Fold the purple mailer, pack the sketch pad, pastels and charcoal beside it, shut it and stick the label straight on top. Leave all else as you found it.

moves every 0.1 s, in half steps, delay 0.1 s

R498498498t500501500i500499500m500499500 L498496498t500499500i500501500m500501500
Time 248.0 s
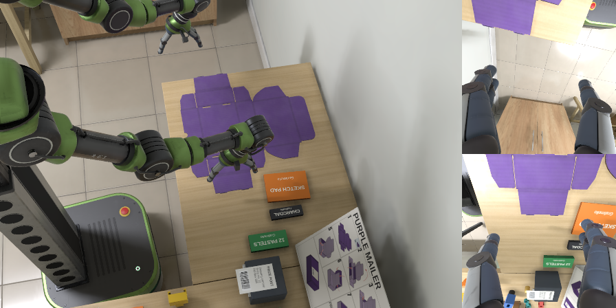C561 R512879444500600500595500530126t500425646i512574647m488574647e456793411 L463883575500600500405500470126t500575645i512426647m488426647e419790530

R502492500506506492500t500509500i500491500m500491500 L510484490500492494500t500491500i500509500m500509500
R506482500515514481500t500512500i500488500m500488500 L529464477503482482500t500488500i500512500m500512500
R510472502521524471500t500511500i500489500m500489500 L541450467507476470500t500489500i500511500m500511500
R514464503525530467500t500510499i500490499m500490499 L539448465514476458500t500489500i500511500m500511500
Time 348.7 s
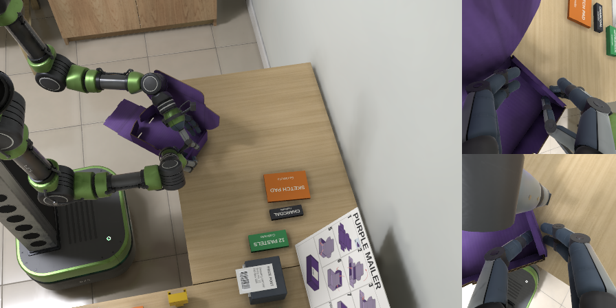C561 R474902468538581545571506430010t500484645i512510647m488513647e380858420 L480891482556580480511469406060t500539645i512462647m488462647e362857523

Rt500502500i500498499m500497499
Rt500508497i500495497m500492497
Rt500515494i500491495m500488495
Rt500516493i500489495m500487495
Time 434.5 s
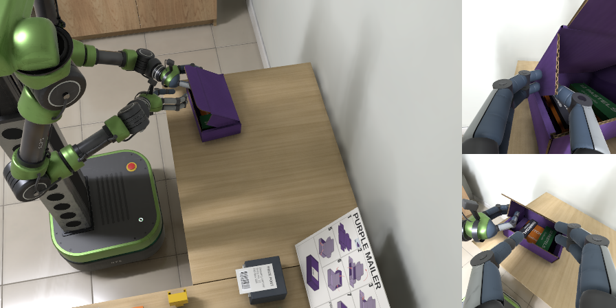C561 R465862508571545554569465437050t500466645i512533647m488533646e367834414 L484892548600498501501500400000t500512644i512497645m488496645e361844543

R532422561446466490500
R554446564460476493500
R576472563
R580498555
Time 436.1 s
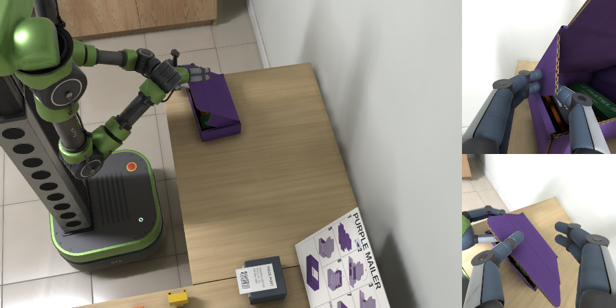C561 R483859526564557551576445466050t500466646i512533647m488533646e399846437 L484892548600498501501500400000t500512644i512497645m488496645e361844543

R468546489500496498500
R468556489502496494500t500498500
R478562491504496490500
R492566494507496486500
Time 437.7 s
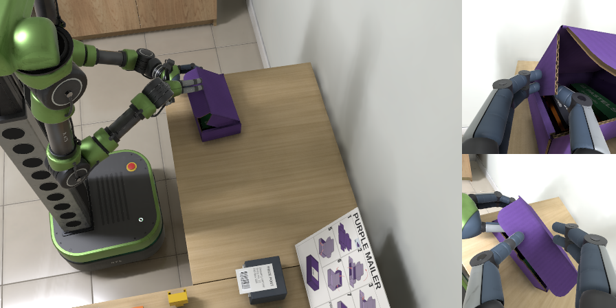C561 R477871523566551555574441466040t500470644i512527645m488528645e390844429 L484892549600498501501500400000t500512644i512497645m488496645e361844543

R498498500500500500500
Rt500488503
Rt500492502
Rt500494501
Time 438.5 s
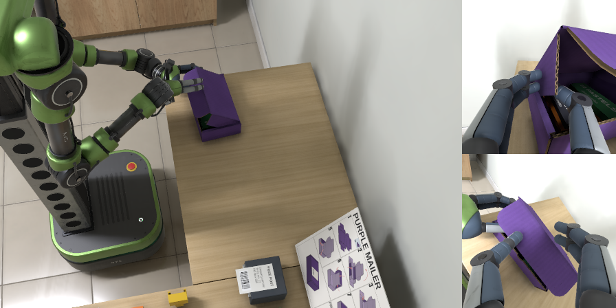C561 R477870523566552555574442466051t500464646i512533647m488532647e390844429 L484892549600498501501500400000t500512644i512497645m488496645e361844543

R500496500 Lt500487494i500507497m500510495
R502494502t500499500 Lt500495498i500503499m500504498
R504494502 Lt500501500i500499500m500499500
Rt500501500 Lt500502500i500498500m500498500
Lt500503500i500497500m500497500
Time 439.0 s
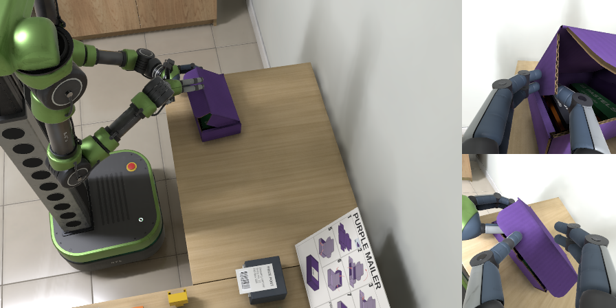C561 R477870524566551555574441466052t500463646i512533647m488532647e391844430 L484892549600498501501500400001t500513645i512496645m488495646e361844543

Rt500502499 L494500500t500504500i500496500m500496500
L470500493t500507500i500489500m500488500
Rt500502499 L442500488t500505501i500490501m500489501
L418498485500498500500t500501501i500491502m500492501
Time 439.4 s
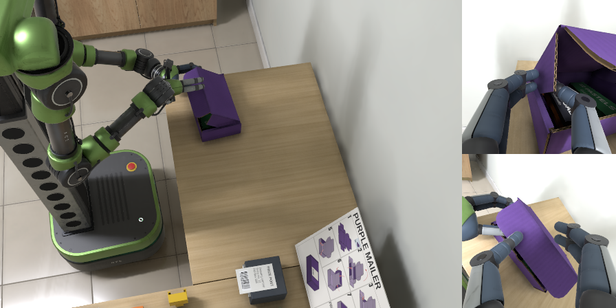C561 R478870524566552555574442466050t500465645i512533647m488532647e391844430 L482893548600499501501500400013t500519645i512489645m488488646e360844542

Rt500501500 L410496491500492504500
L419490521497476516500t500499500
L436484552493460530500i500499500
L464476567489458540500
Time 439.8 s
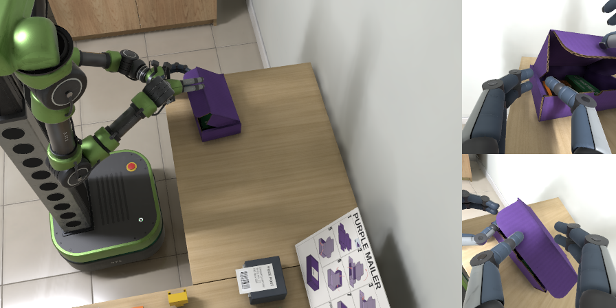C561 R478870524566551555574441466049t500466645i512533647m488532647e391844430 L469892548600503508508500400019t500519646i512483647m488483646e348841537

Rt500500501 L490470564484464543500
L516468551482478543500
L533468539480488541500
R500500500 L545470532478498541500
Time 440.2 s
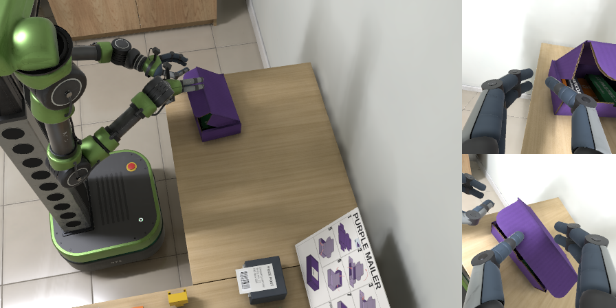C561 R477870524566551555574441466049t500466646i512533647m488532647e391844430 L467888558593528524526496404019t500519645i512482647m488483646e339837533

Rt500499500 L553468528476504543500
L563468526472514549500
L575466525470520555500
L594470515468522561500
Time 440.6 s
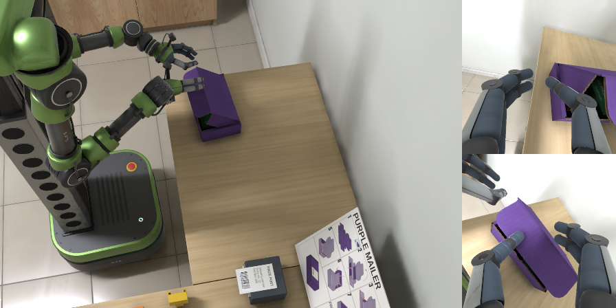C561 R477870524566551555574441466049t500466646i512533647m488532647e391844430 L475884562586548518525491404020t500519645i512482647m488483646e346840534

L610474502466522567500
L625484479468518565500
L634492457472514561500
Rt500499500 L627502429478510549500
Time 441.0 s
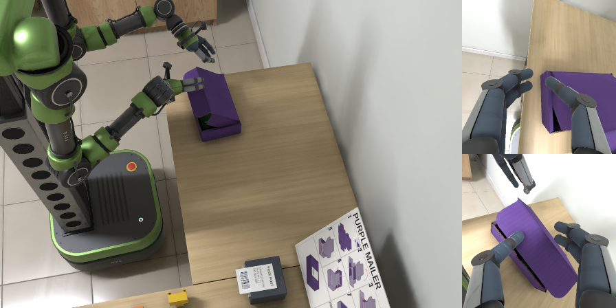C561 R477870524566552555574441466049t500466646i512533647m488532647e391844430 L494881562562578495518479404020t500519645i512482647m488483646e373846546

L611512406483508539500
L582524383
L557534374494502512500
L528538393
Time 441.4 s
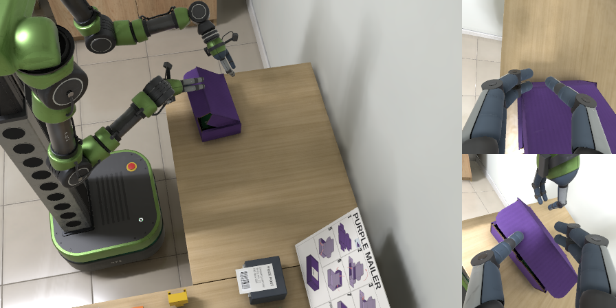C561 R478870524566552555574442466050t500466646i512533647m488532647e391844430 L511884547543589485519475405020t500519645i512482647m488483646e398843553

L509538426
L494536456
L487534474
L489524486
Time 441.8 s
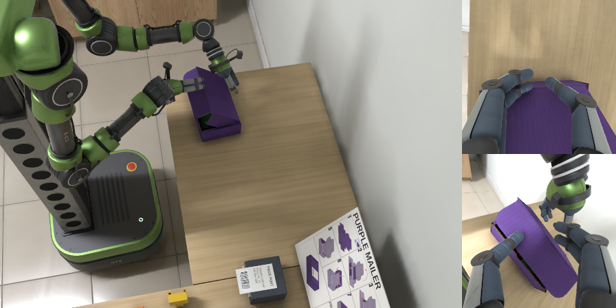C561 R478870524566551555574441466049t500466646i512533647m488532647e391844430 L513890535543589485519474405020t500519645i512482647m488483646e400843551

hold
hold
hold
R502512500 Lm500499501
R508526500500502498500
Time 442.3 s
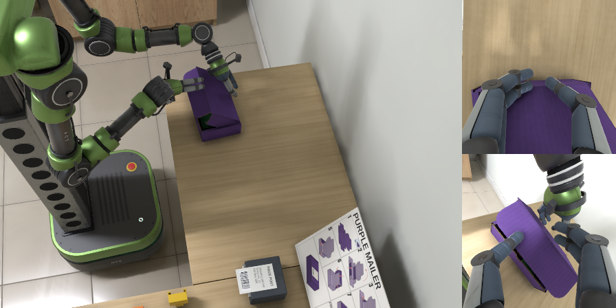C561 R478870524566552555574442466049t500466646i512533647m488532647e391844430 L512892534543589485519474405019t500519645i512482647m488483646e399843550

R512538500502502494500
R514542501504502490500 Lm500498501
R514544501507502486500
R512544500509500480500
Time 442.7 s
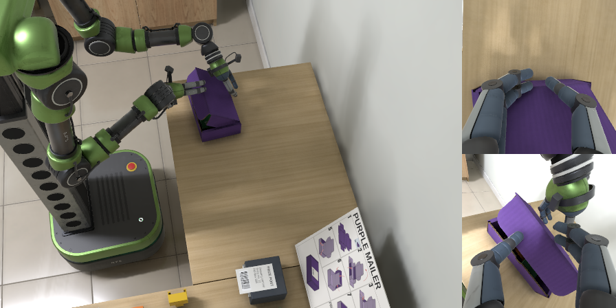C561 R479875524568549555572440465050t500466646i512533647m488532647e391844430 L512892534543589484519474405019t500519645i512482647m488483646e399843550

R506544498511498476500t500499500
R498542498511496472500 Lm500497501
R494530498
R494518498
